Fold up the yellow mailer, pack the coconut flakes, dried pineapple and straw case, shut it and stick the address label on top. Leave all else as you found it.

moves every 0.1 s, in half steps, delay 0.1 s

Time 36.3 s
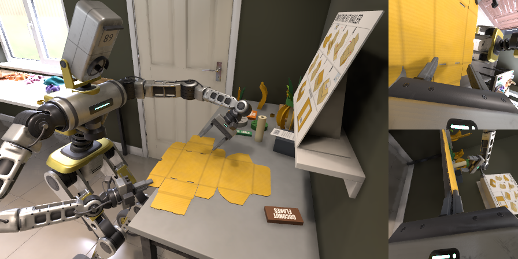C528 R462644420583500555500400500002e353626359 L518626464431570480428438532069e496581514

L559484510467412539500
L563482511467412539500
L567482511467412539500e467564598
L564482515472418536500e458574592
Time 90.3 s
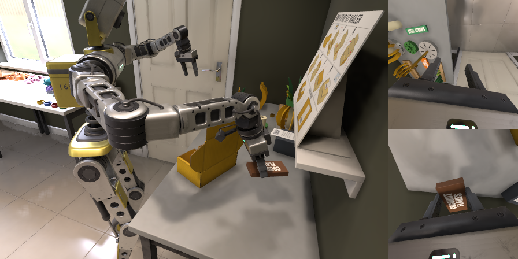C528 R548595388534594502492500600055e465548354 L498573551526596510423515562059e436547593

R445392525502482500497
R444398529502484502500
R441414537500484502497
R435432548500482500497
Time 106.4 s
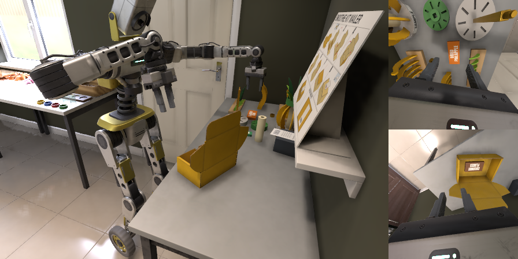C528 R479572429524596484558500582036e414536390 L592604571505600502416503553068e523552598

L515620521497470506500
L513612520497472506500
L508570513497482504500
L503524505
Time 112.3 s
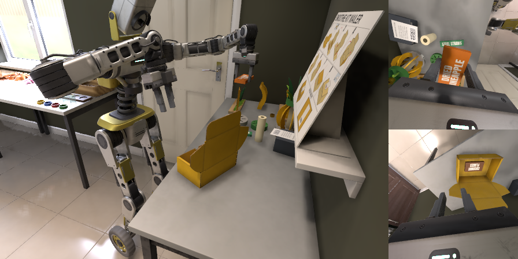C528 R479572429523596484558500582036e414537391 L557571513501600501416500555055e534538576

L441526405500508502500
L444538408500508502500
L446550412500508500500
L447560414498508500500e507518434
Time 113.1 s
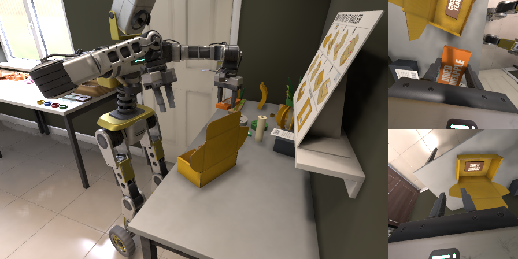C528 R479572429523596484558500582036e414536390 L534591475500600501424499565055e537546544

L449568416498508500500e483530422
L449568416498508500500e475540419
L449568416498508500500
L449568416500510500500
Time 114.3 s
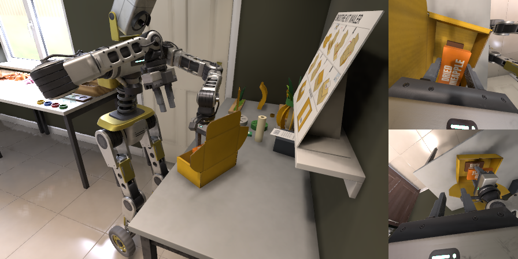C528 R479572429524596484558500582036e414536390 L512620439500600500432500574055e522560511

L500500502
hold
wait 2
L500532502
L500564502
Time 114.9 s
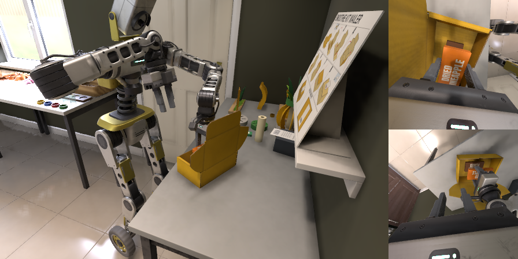C528 R479572429523596484558500582036e414536390 L512620440500600500432500574055e522560511

L500578500
L500572498500502498500e483528491
L500552500
L500528500
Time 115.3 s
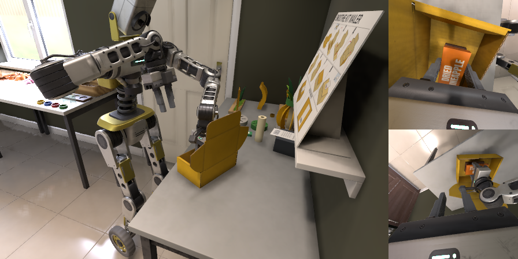C528 R479572429523596484558500582036e414536390 L512635440500600500433500574055e520567510

L500512500
L500504500500500500515
hold
L500500500
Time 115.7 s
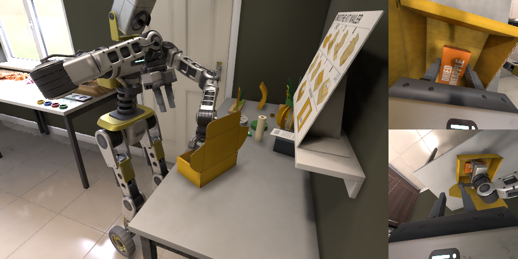C528 R479572429524596484558500582036e414536390 L512639440500600500433500574069e519569510

hold
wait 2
L500454500
L501412504
L515406521500506500500
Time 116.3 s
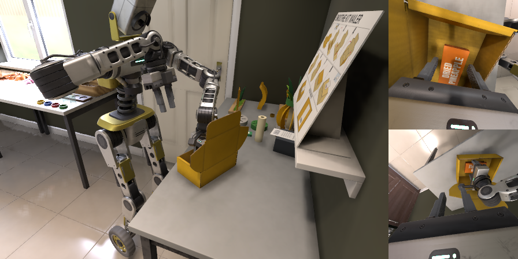C528 R479572429524596484558500582036e414536390 L512630440500600500433500574070e521565511

L529430545500516502497e543460546
L547454573500526502500
L559472593500532500497
L564480602502536500500
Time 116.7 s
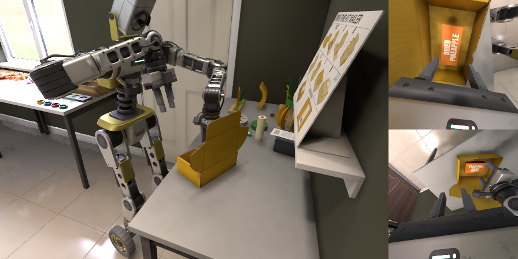C528 R479572429524596484558500582036e414536390 L521619454500600499446501584066e531559526

L566482604502536500500
L566488604502536500500e527482606
L566494602500536500497e518482600
L564504600500536500500e508490597
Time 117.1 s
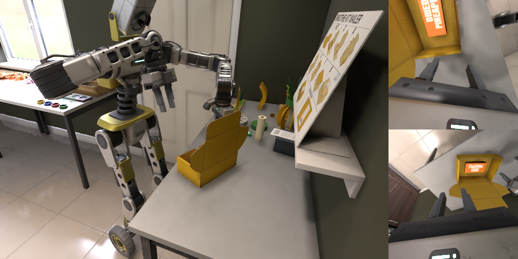C528 R479572429524596484558500582036e414536390 L535616476500600500471500596063e537555548

L564512600500536500500e500494595
L562524602502536500500
L562532600502536500497
L562536600502538500500
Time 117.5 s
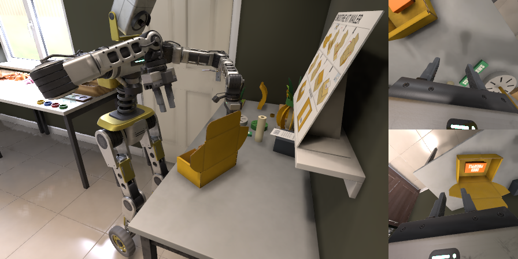C528 R479572429524596484558500582036e414536390 L547619495500600500494500600060e537555564

L564536600500538500500
L564536600500536500500
L559534593500534500500
L537522557500522500500e489496529
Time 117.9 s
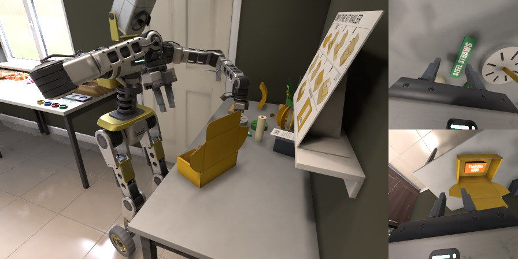C528 R479572429524596484558500582036e414536390 L562628519499600500523500597060e531556582

L513508520500508498497e499492506
L502498500500502498497e503496496
hold
hold
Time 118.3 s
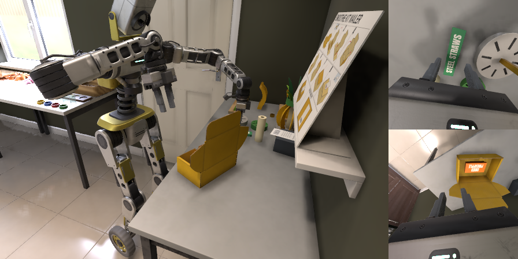C528 R479572429523596484558500582036e414536390 L563629521500600500527500596057e531555583

hold
L498500498
hold
hold
L500530500
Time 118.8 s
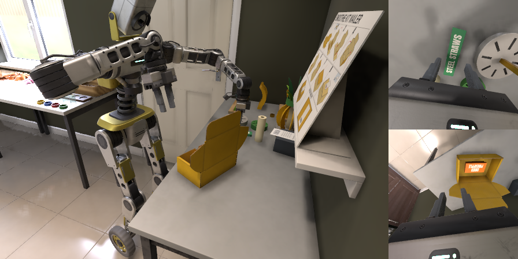C528 R479572429524596484558500582036e414536390 L563629521500600500527500596057e531555583

L498558500
L498568502
L500558502500500500497
L500538500
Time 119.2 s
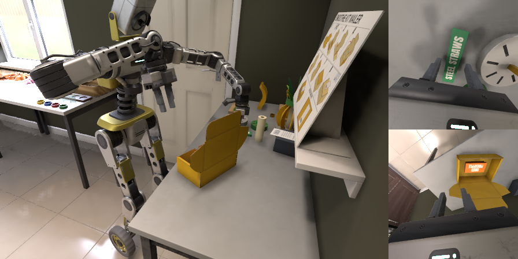C528 R479572429524596484558500582036e414536390 L563640521500600500527500596057e531560580

L500520500500500500497
L500506500500500500497
L500502500500500500497
L500500500500500500497
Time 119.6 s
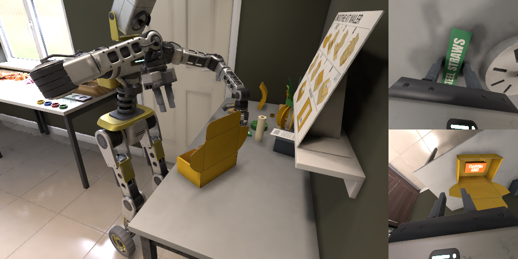C528 R479572429524596484558500582036e414536390 L563644521500600500527500596050e531561580

L500500500500500500497
L500500500500500500497
L500500500500500500497
L500500500500500500497
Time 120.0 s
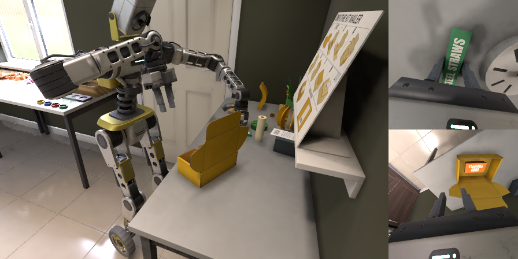C528 R479572429524596484558500582036e414536390 L563644521500600500527500596044e531561580

L500498500500500500497
L500498500500500500497
L500500500500500500497
L500500500500500500497
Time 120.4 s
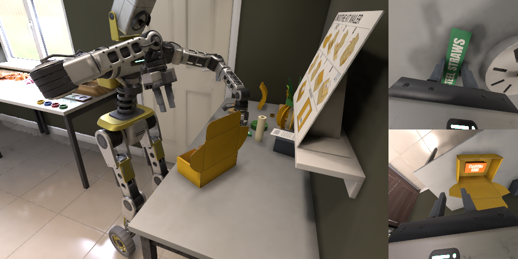C528 R479572429524596484558500582036e414536390 L563644521500600500527500596039e531561580

L500500500500500500497
L500500500500500500497
hold
L500500500500500500497
L500500500500500500497
L500500500500500500497
L500500500500500500497
L500500500500500500497
L500494500500500500497
L500462498500500500497
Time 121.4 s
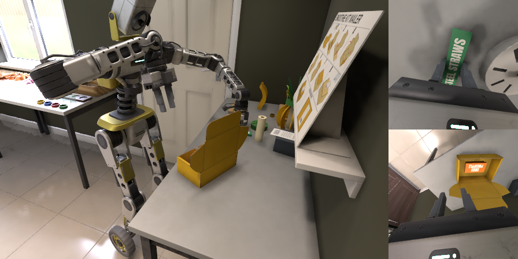C528 R479572429524596484558500582036e414536390 L563644521500600500527500596035e531561580

L495426493500498500497
L475420478500490500497
L452436460500480500497e507476493
L433452440500472500497
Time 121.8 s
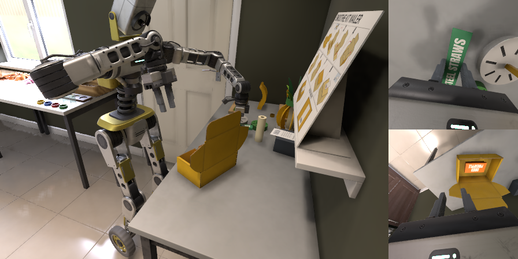C528 R479572429524596484558500582036e414536390 L561632519500600500524500597035e531557582

L421462428500466500497
L413466425500464500497
L414466423500464500497
L418468421500464502497
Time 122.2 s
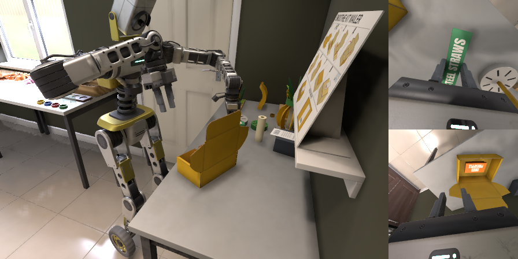C528 R479572429523596484558500582036e414536390 L545623505500600500501500600035e534556575

L424474418500464502497e515498423
L434482412500464500497
L441488403500464500497
L454498397500464500497
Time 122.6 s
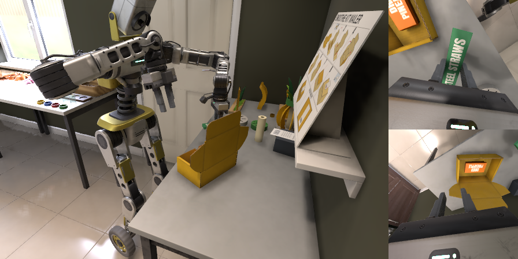C528 R479572429523596484558500582036e414536390 L527617485500600500472500596035e537557553

L464506390500464500497
L470510388500464500497
L473512384498464500497e466508387
L475514384498464500497e457504391
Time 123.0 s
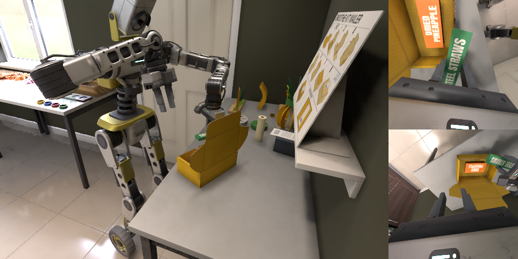C528 R479572429523596484558500582036e414536390 L520618464500600501451499587035e534559535

L478512391498468500497e450504398
L485508433498480500497
L496504477498492500497
L504502499498498500497
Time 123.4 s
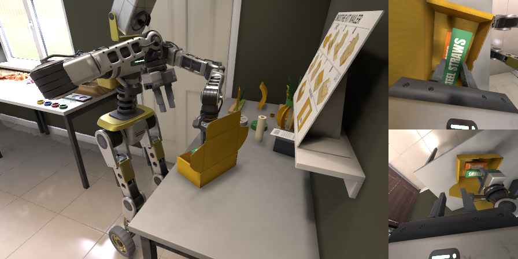C528 R479572429524596484558500582036e414536390 L515620443500600501433499574035e525560515

L504500501498500500497
L502500500500500500497
L500500500500500500497
L500512500500502500497
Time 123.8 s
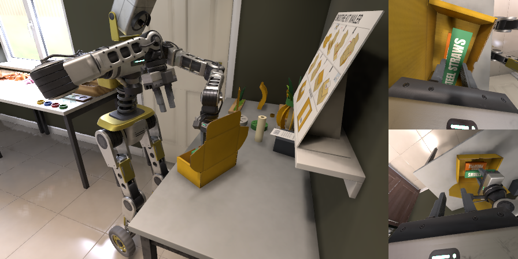C528 R479572429524596484558500582036e414536390 L515620443500600500432500574035e525560515

L500536500500502500497
L500554500500500500497
L500558500
L500548500
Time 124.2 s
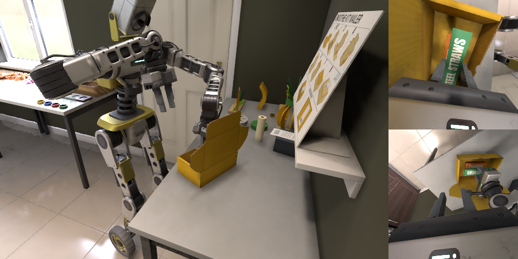C528 R479572429523596484558500582036e414536390 L515628443500600500433500574035e523565514

L500534500500500500497
L500518500500500500497
L500508500
L500502500500500500515
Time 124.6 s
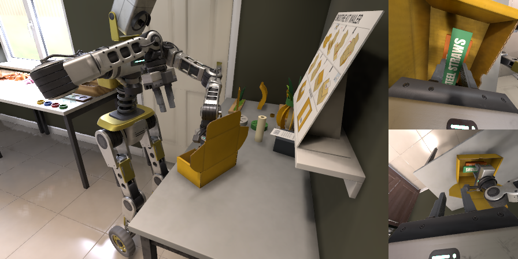C528 R479572429524596484558500582036e414536390 L515635443500600500433500574035e522568514

hold
hold
hold
hold
hold
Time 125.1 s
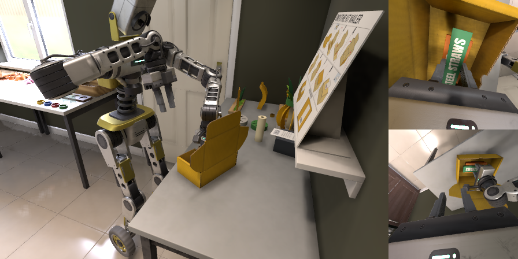C528 R479572429524596484558500582036e414536390 L515635443500600500433500574050e522568514

hold
hold
R508512489532520501500 L502456502e512474504
R517522481562540504500 L503416505500504498500e521454510
R523526473576548505500 L511412516501532492500e526450516
